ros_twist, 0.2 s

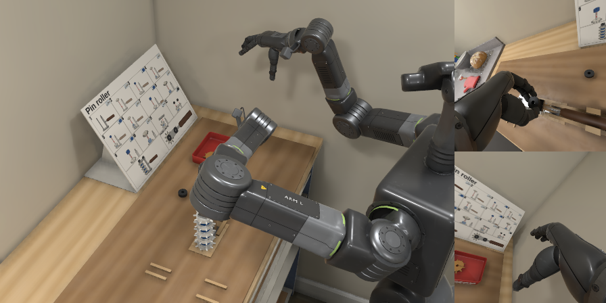R 597 -183 331, 38 0 -92, 92 0 38, 96, tips 15 -12 123, 21 106 124, 4 106 125, -13 107 122, -28 104 102. L 469 174 166, 0 0 -100, -57 -82 0, 19, tips 17 -29 124, 25 -64 126, 7 -62 125, -10 -43 56, -22 -42 51. Base. Camera -148 914 1100, 47 -61 -64, -78 -62 1

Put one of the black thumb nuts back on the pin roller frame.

right_twist: {linear: {x: 0.000, y: 0.000, z: 0.000}, angular: {x: 0.00, y: 0.00, z: 0.00}}
right_gripper: {position: 0.096}
right_thumb: {thumb_x: 0.000, thumb_y: 0.000, thumb_z: 0.000}
right_index: {index_x: 0.000, index_y: 0.000, index_z: 0.000}
right_middle: {middle_x: 0.000, middle_y: 0.000, middle_z: 0.000}
right_ring: {ring_x: 0.000, ring_y: 0.000, ring_z: 0.000}
right_little: {little_x: 0.000, little_y: 0.000, little_z: 0.000}
left_twist: {linear: {x: 0.002, y: -0.002, z: -0.016}, angular: {x: 0.00, y: 0.00, z: 0.00}}
left_gripper: {position: 0.004}
left_thumb: {thumb_x: 0.000, thumb_y: 0.000, thumb_z: 0.000}
left_index: {index_x: 0.000, index_y: 0.000, index_z: 0.000}
left_middle: {middle_x: 0.000, middle_y: 0.000, middle_z: 0.000}
left_ring: {ring_x: 0.000, ring_y: 0.000, ring_z: 0.000}
left_little: {little_x: 0.000, little_y: 0.000, little_z: 0.000}
cmd_vel: {linear: {x: 0.000, y: 0.000}, angular: {z: 0.00}}
